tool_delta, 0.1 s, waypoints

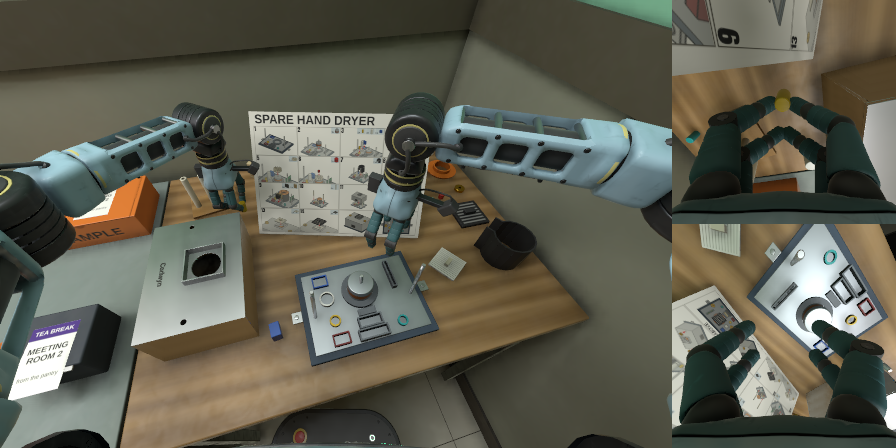R 103 408 312, 0 100 -1, -50 0 -86, 58, tips 19 -37 131, 19 37 131, -19 37 131, -19 -37 131. L -260 493 467, 1 100 0, 2 0 -100, 9, tips 19 11 130, 19 -14 131, -19 -5 128, -19 5 128. Base. Camera 1391, 0 78 63, 100 0 0

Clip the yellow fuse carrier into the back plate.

R499500499499500500501t500500500i500501501m500500500r500500500 L520521430500500486491t500474485i500541470m500530476r500470476 B500500500
